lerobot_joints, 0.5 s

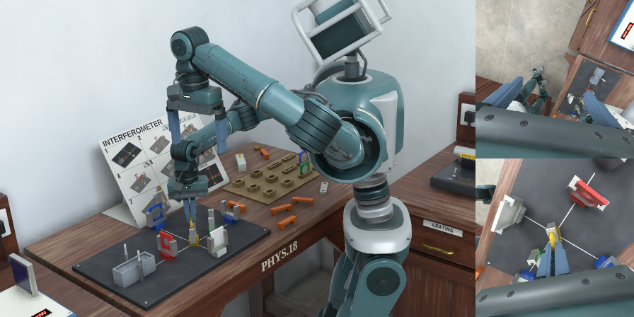R joints 73 11 -83 78 -107 90 -34, 483 -4 949, -1 0 -100, 99 17 0, 4. L joints 160 61 -127 94 -58 115 -89, 360 378 1329, 0 1 -100, 89 -46 0, 110. Torso joints 477. Base. Camera 90 1652 1824, 14 -91 -38, -99 -12 -7
{"right_j1.pos": 72.9, "right_j2.pos": 11.5, "right_j3.pos": -83.2, "right_j4.pos": 78.5, "right_j5.pos": -106.7, "right_j6.pos": 89.8, "right_j7.pos": -33.6, "right_grip.pos": 3, "left_j1.pos": 160.0, "left_j2.pos": 61.0, "left_j3.pos": -127.1, "left_j4.pos": 93.9, "left_j5.pos": -58.4, "left_j6.pos": 114.8, "left_j7.pos": -88.6, "left_grip.pos": 100, "t1.pos": 477.0, "forward.pos": 0.0, "left.pos": 0.0, "turn_left.pos": 0.0}

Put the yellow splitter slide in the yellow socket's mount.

{"right_j1.pos": 72.2, "right_j2.pos": 11.4, "right_j3.pos": -83.7, "right_j4.pos": 77.9, "right_j5.pos": -107.2, "right_j6.pos": 88.8, "right_j7.pos": -33.9, "right_grip.pos": 0, "left_j1.pos": 159.9, "left_j2.pos": 61.0, "left_j3.pos": -127.1, "left_j4.pos": 93.8, "left_j5.pos": -58.4, "left_j6.pos": 114.8, "left_j7.pos": -88.6, "left_grip.pos": 100, "t1.pos": 476.9, "forward.pos": -0.1, "left.pos": 0.2, "turn_left.pos": 0.0}
